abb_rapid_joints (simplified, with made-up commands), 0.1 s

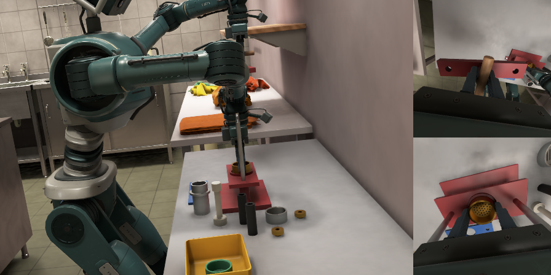R joints 92 13 -111 102 -92 70 -92, 385 -3 100, 0 -1 -100, 0 -100 1, 53. L joints 134 55 -117 99 -65 97 -140, 433 295 369, -1 1 -100, 0 -100 -1, 22. Torso joints 393. Base. Camera 320 -1334 496, -2 97 -22, 99 -1 -11
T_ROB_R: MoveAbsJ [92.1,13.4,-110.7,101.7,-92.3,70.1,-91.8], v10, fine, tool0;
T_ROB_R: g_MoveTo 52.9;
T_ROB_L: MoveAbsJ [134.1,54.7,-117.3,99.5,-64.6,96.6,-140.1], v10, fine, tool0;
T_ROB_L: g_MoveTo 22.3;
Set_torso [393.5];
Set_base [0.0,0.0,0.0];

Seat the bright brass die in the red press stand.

T_ROB_R: MoveAbsJ [91.9,13.4,-110.9,101.6,-92.5,70.0,-91.7], v20, fine, tool0;
T_ROB_R: g_MoveTo 42.9;
T_ROB_L: MoveAbsJ [134.2,54.6,-117.2,99.3,-64.5,96.8,-140.1], v20, fine, tool0;
T_ROB_L: g_MoveTo 0.0;
Set_base [-0.1,-0.2,0.0];
